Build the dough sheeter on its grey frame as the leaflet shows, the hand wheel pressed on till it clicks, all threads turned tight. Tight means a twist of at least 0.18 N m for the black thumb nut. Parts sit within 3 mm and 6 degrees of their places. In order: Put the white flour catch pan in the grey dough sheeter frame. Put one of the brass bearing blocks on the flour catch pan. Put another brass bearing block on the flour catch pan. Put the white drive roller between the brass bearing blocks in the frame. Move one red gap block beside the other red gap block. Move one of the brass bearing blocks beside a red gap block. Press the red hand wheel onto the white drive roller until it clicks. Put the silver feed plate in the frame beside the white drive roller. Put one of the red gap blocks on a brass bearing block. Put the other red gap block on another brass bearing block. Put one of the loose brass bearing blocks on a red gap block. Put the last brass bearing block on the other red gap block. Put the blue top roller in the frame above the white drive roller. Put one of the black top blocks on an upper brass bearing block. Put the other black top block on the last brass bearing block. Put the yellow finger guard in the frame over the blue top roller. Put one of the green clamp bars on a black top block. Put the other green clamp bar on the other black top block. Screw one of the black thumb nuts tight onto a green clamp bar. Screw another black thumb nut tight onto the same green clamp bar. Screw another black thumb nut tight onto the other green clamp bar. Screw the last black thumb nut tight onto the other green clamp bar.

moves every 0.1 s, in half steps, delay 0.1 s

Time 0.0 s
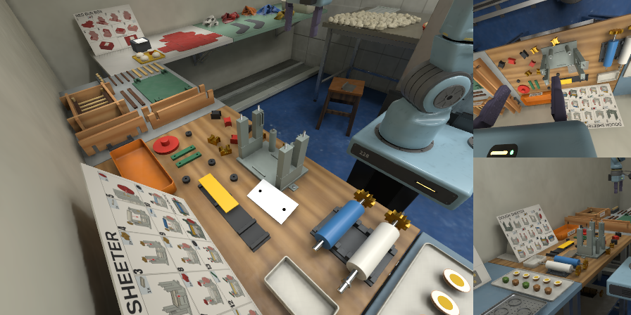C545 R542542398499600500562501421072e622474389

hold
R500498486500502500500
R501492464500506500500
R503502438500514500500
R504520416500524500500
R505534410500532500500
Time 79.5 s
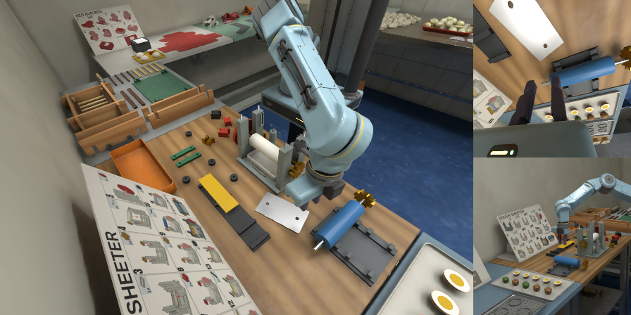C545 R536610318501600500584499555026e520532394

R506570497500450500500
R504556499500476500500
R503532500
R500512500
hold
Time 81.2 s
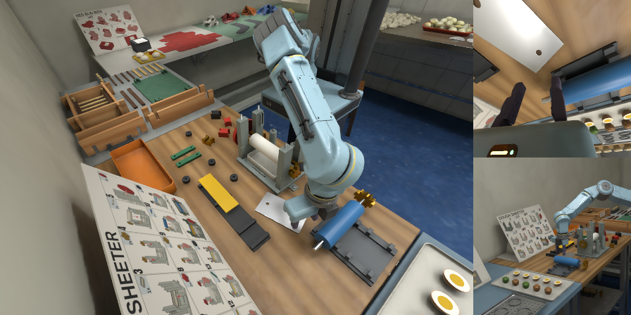C545 R537623316501600500596499528048e521540389

R499500499501572501500
R497500497501572501500
R500498497500574500500e507496499
R500500497500574500500
R499500499500574500500
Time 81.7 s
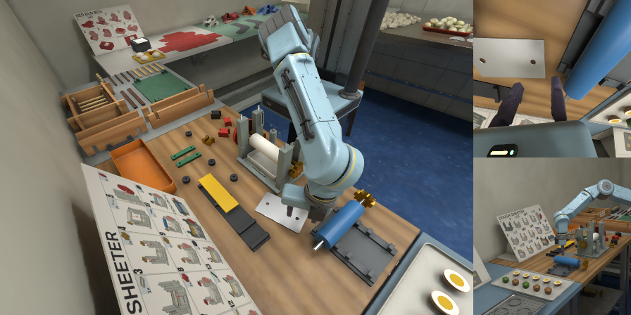C545 R537623315501600500591499459048e524538389

R499500499500574500500
R499500499500572500500
R499500496501574501500e510498499
R497500497501576501500
R497500497500574500500
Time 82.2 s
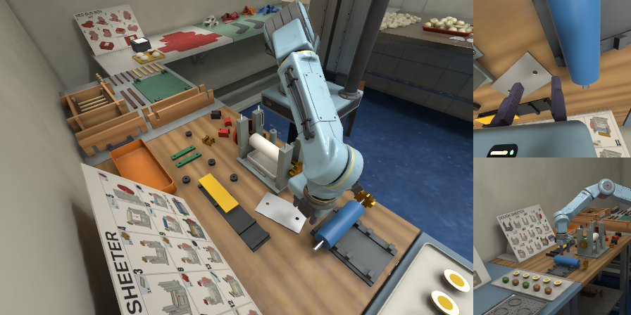C545 R536623314501600499543499410048e527537388

R499500496500574500500
R497502494500574500500
R495504491500574500500
R492506488500570500500e509512492
R495510491500558500500e505514493
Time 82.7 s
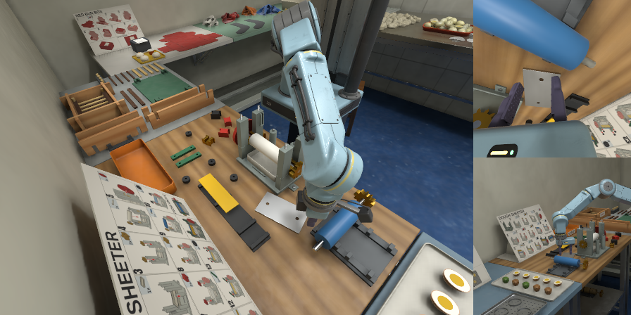C545 R536624313501600499473499404048e531537387

R495510494500542500500
R499504499499520501500
R501502499500506500500
hold
R500500500500500500500
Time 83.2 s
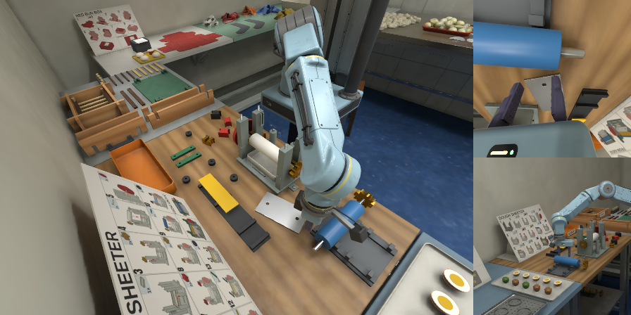C545 R535625311500600499443500418048e532539386

hold
hold
hold
R499520501
R498536504
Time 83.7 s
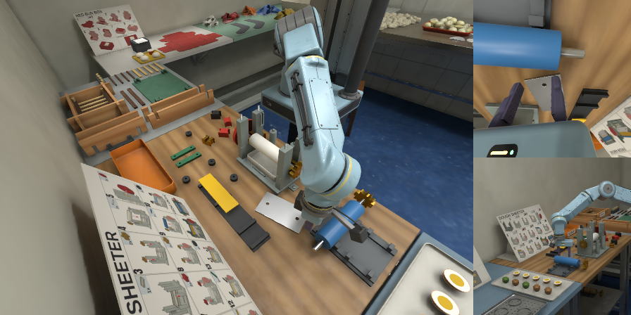C545 R535626311500600499443499418048e532539386

R498540504
R498530504
R497522503
R493514504
R483506508500504500500
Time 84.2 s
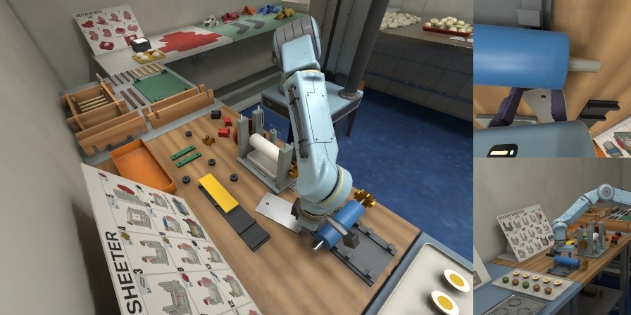C545 R534634312500600499443500418048e532543384

R471500510500506500500
R460500510500514500500
R453500508500524500500
R450502505500530500500
R452500503500532500500
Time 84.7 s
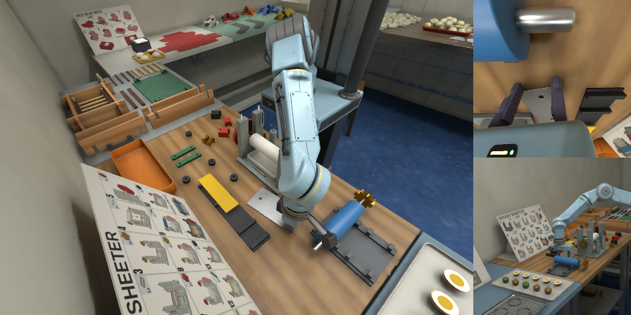C545 R524634315500600499432500426048e527542386

R456500505500532500500
R463500504500528500500
R480500502501516501500
hold
R500500500500500500500
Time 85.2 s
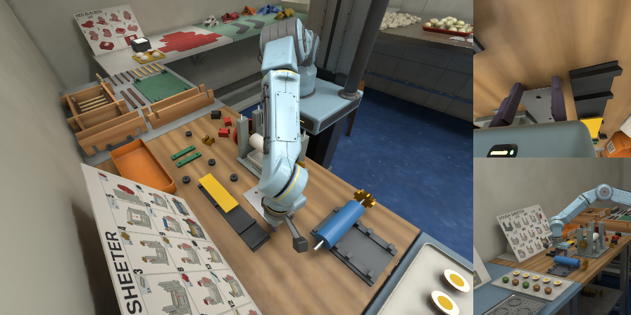C545 R515635316500600500417500444048e524543387

R500500500
hold
hold
R503488497
R503472494
R501450499e497474511
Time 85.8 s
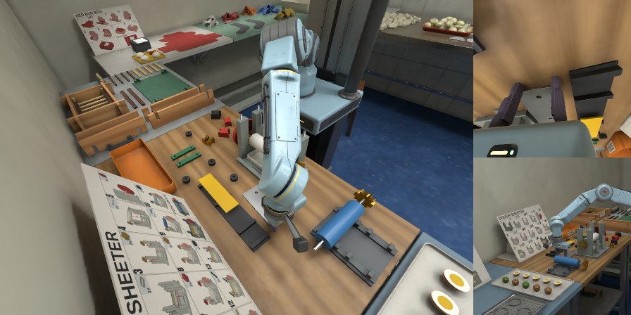C545 R515634315500600500417500444048e524543387

R497432506
R491416514
R486408521500500500478
R479408533
R471412543
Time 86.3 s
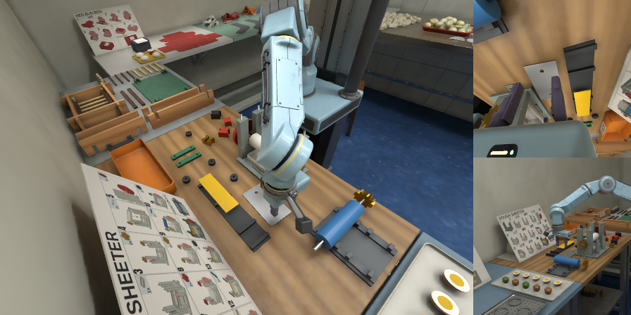C545 R514614318500600499417500444047e524530393

R464428555
R459448565e473442557
R453484573
R453520573
R459554565
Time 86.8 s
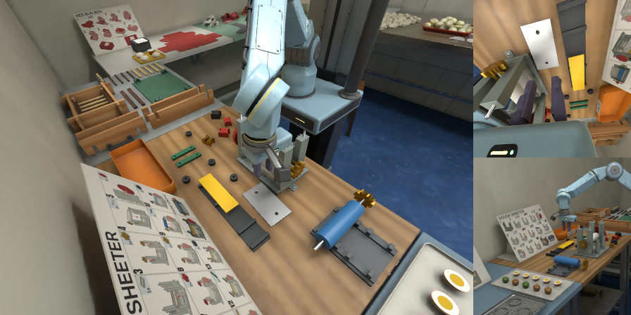C545 R504598334500600499418499443026e519513408

R465574554
R474586540
R480588529
R489576518e475534488
R494556508
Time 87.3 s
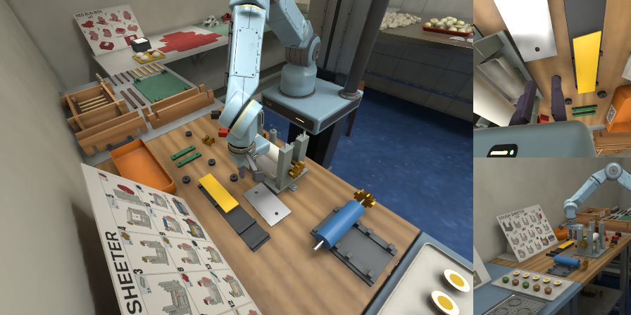C545 R495618347500600499418500443026e511516410

R498530504
hold
hold
hold
hold
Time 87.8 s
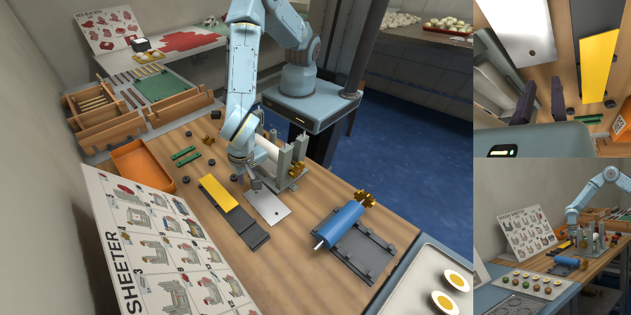C545 R495625348500600499417500444026e509520409

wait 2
R500520500
R500538500
R501540499
R501528499
R503518497
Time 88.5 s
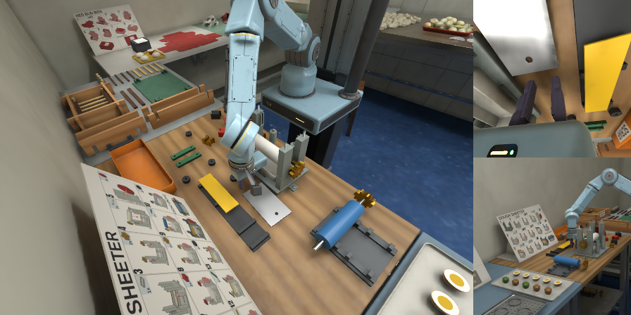C545 R495632348500600499417500444026e508523406

R506512492
R511506479
R516502467
R519500458
R522500453
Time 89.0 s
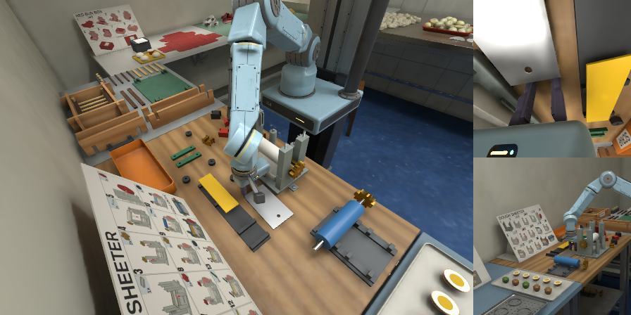C545 R497635344500600499417500444026e509527403

R523500452500502500500
R528500453500506500500e517524477
R536502462500516500500
R541500474500528500500
R545500478500536500500
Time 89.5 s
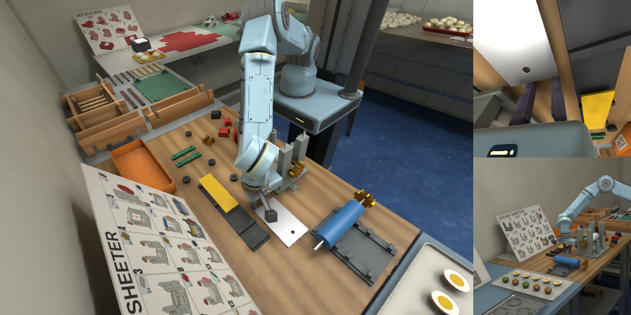C545 R504635332500600500414500449026e515533396

R562500470497540497500
R575500458494542497500
R587500444493540495500
R593502436493536493500
R503502494500502500504 B500500499
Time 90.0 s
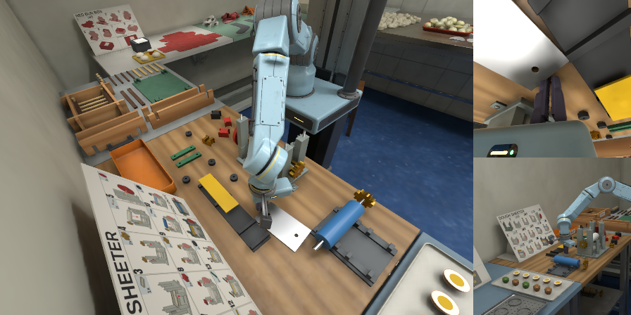C545 R507634332497600503403497477004e522533393

hold
hold
hold
hold
hold
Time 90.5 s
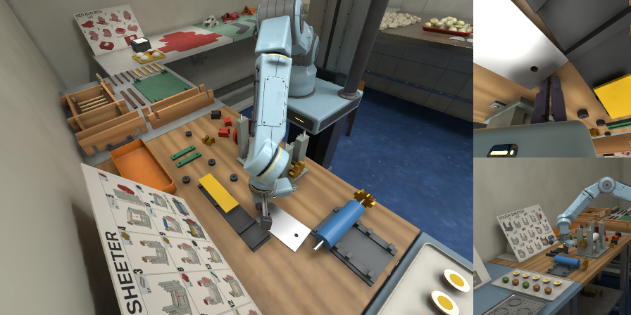C545 R506634332496600505403497478004e522533392

R506500495
R504500496
R503500497
R503500500
R501500501
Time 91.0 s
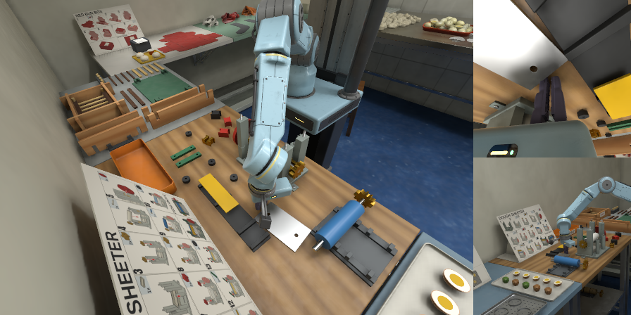C545 R506634332496600504402497478005e522532393

R501494501499500499522
R501482504
R503464503499496499500
R510442491499488499500
R519426474497476497516
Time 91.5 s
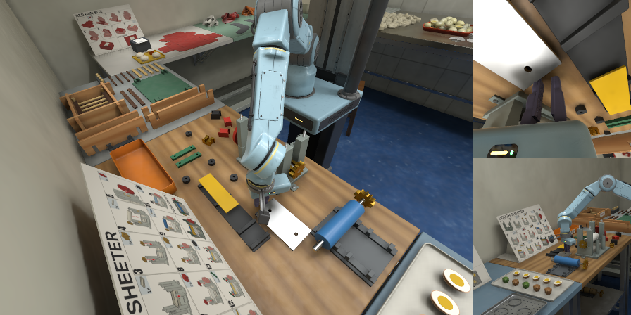C545 R505631334496600504403497477019e521529395

R528424463495458494500
R534444455493446493500e494494505
R534490452495444494500
R524532459496450496500
R514552474496468496500
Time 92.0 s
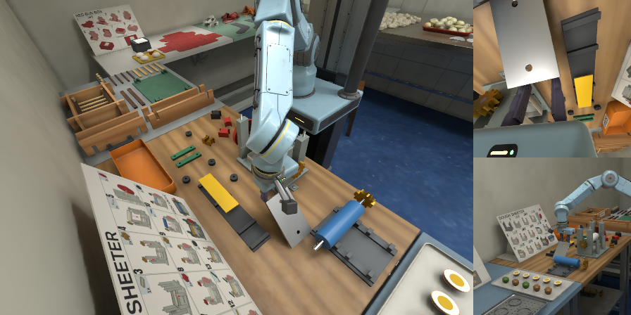C545 R510615325498600500420499441034e522526397

R509556486497488497500
R517548489
R526532487500502500500
hold
R530524486
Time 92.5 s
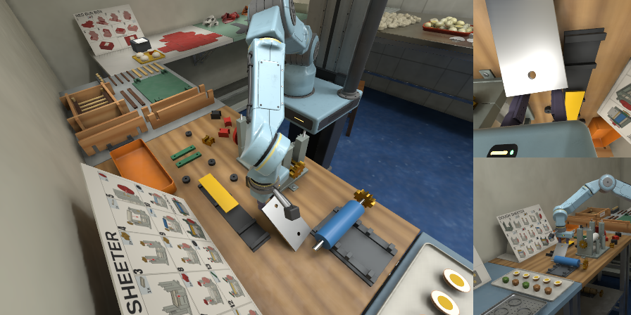C545 R508622324501600498431499428034e518531395

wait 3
R525520488
R519514494500502500500
R513508496
R506504500499502501500
R503508506496502498500
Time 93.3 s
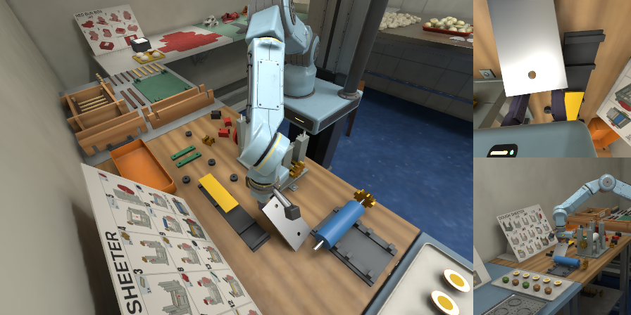C545 R508621323502600498431499427034e518531396

R500514511495504494500
R498518513492508491500
R497518514489508491500
R497518514489506491500
R494516514489506488500
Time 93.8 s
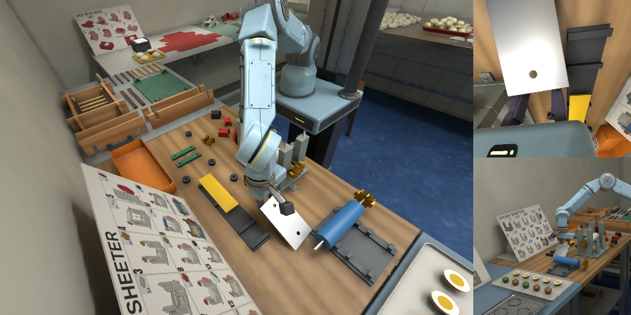C545 R507625326507599491428499431034e513529399

R494516511486504485500
R493518510485502487500
R493520507485500487500e449518528
R493520507485498487500
R493518507
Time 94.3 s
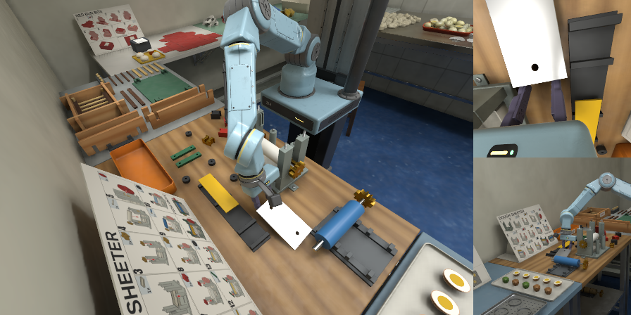C545 R506629329518596478426498433035e502531406

R496514504497500497500
R498514504
R494512505
R494506508
R494502508
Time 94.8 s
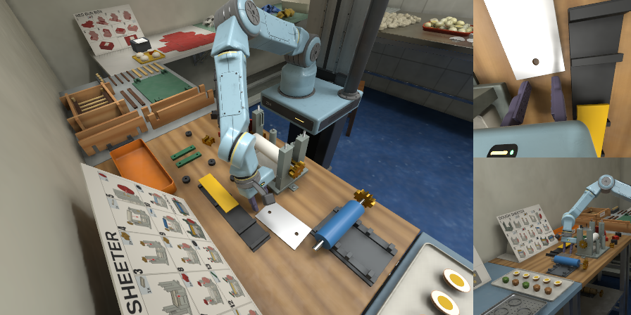C545 R504633330522594474426499433035e497534408

R494500505
hold
hold
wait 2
R499488501
R500474500501500501500
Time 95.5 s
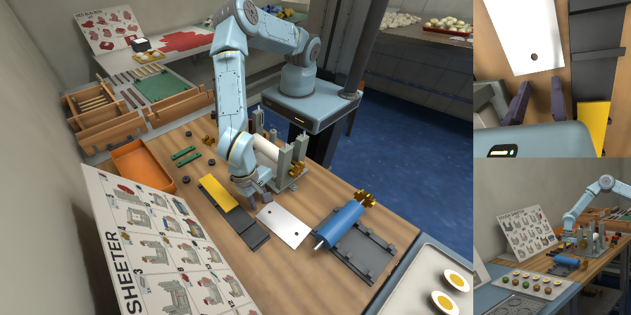C545 R503634332522594474426499433035e496534409

R502464487504500504500
R504460472510502507500
R504466461519502515500
R505474455525502521500
R505484446526502522500
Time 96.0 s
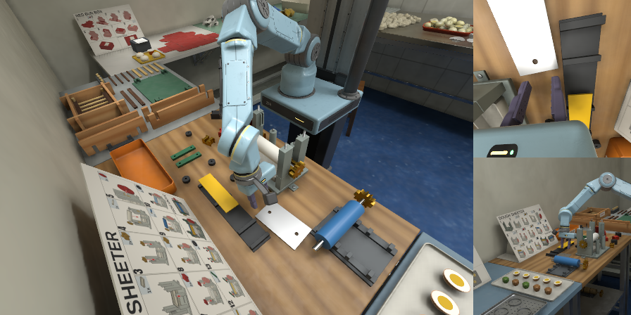C545 R503625327515597482426499433035e505530404

R504490442523504522500
R505496446514502515500
R506498456507500507500
R502500476
R502502490
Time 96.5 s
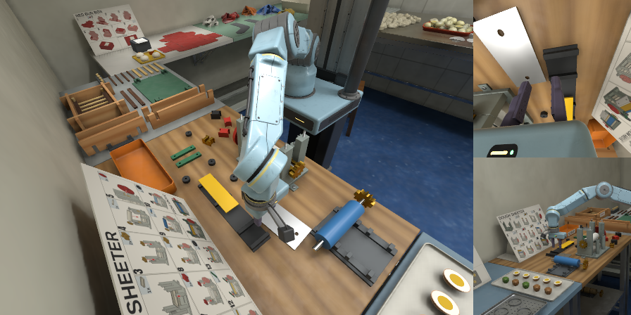C545 R505622313501600498425500434035e520542389

hold
hold
hold
R499500501
R500500503
R500500503 B500501500
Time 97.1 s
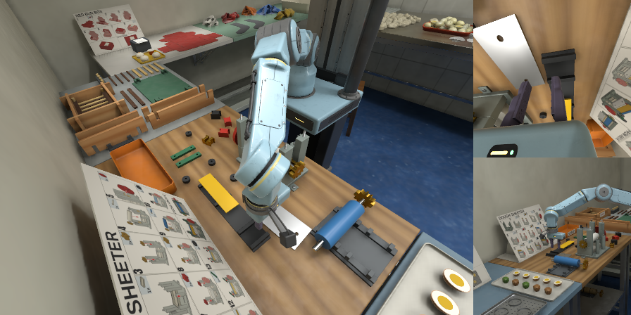C545 R505622312500600499425499434035e521543388

R500500503 B500502500
R497502503
R496500504 B500502500
R496500504 B500503500
R497500503 B500504500
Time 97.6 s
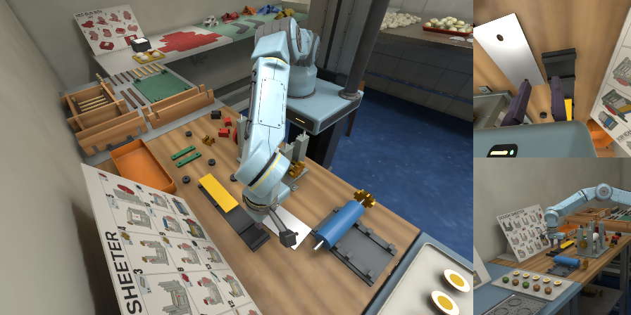C545 R504622312500600498425499434035e521542388

R497500506 B500503500
R494500508 B500503500
R494500508 B500504500
R493500507 B500505500
R493498507 B500505500
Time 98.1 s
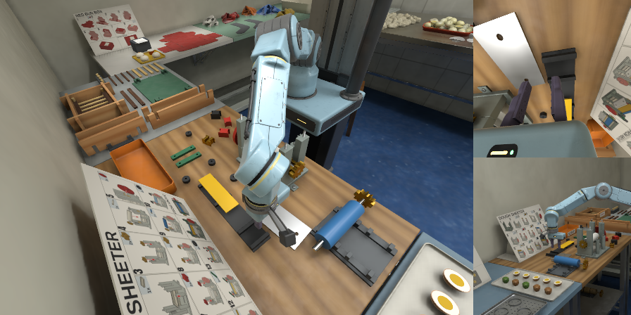C545 R505622312500600498425499434035e521541387

R493500510 B500506500
R493500510 B500506500
R494500508 B500506501
R493500510e487494509 B500507501
R491500511 B500507500
